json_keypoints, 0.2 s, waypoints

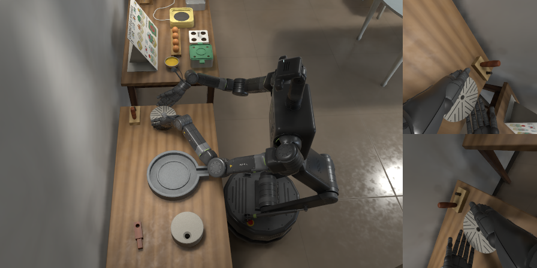R 647 -201 115, 34 93 -15, 56 -33 -76, 32, tips 56 104 74, 26 144 97, 6 158 96, -15 154 84, -39 131 73. L 651 -168 109, 33 -93 -16, -56 -33 76, 30, tips 55 -104 75, 27 -143 97, 5 -155 101, -15 -152 88, -38 -129 77. Base. Camera 376 996 1549, 3 -58 -81, -100 -8 2
{"right": {"points": [606.3, -312.7, 133.5, 632.5, -192.7, 134.7, 661.8, -210.0, 95.4], "thumb": [56.0, 103.6, 74.1], "index": [26.5, 143.5, 96.8], "middle": [5.9, 157.5, 96.2], "ring": [-15.0, 154.3, 83.8], "little": [-38.5, 131.2, 72.7]}, "left": {"points": [611.8, -56.5, 128.2, 637.5, -176.4, 128.3, 665.2, -160.1, 90.2], "thumb": [55.4, -103.9, 74.6], "index": [26.7, -143.1, 97.2], "middle": [5.5, -154.5, 100.6], "ring": [-14.6, -151.8, 88.2], "little": [-37.6, -129.0, 76.7]}, "base": [0.0, 0.0, 0.000]}

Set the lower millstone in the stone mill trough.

{"right": {"points": [607.5, -290.4, 123.0, 630.7, -171.0, 136.5, 657.9, -181.7, 98.4], "thumb": [56.0, 103.5, 74.2], "index": [26.5, 143.4, 97.0], "middle": [2.0, 149.1, 106.3], "ring": [-20.0, 132.3, 108.8], "little": [-42.5, 116.2, 91.7]}, "left": {"points": [607.7, -77.1, 121.1, 630.2, -196.6, 134.1, 657.1, -186.3, 96.5], "thumb": [55.5, -104.4, 74.7], "index": [26.7, -143.1, 97.3], "middle": [2.8, -150.3, 104.7], "ring": [-20.6, -137.8, 105.2], "little": [-41.7, -113.9, 92.7]}, "base": [-0.2, 0.2, 0.000]}
